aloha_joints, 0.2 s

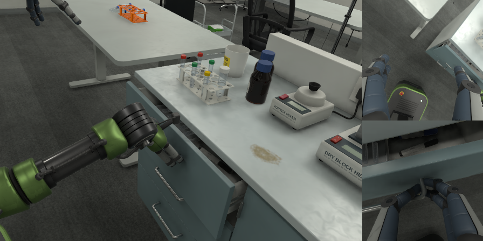R joints 8 2 103 36 -66 84, 618 -258 60, 57 -21 -80, -34 -94 0, 0, tips 0 -10 144, 12 10 146, -12 4 145. L joints 9 18 135 44 -107 128, 544 211 319, 45 1 -89, 38 -91 18, 126, tips 0 75 145, 12 -74 147, -12 -74 147. Torso joints 388. Camera 159 -677 590, 62 56 -55, 71 -70 10
[0.156, 0.314, 2.362, 0.763, -1.863, 2.233, 1.00, 0.000, 0.075, 0.145, 0.012, -0.074, 0.147, -0.012, -0.074, 0.147, 0.145, 0.028, 1.799, 0.624, -1.146, 1.473, 0.00, 0.000, -0.010, 0.144, 0.012, 0.010, 0.146, -0.012, 0.004, 0.145, 0.388]

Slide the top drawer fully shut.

[0.157, 0.313, 2.364, 0.763, -1.863, 2.233, 1.00, 0.000, 0.075, 0.145, 0.012, -0.074, 0.147, -0.012, -0.074, 0.147, 0.153, 0.114, 1.703, 0.635, -1.139, 1.446, 0.00, 0.000, 0.015, 0.129, 0.012, -0.012, 0.134, -0.012, -0.013, 0.136, 0.388]
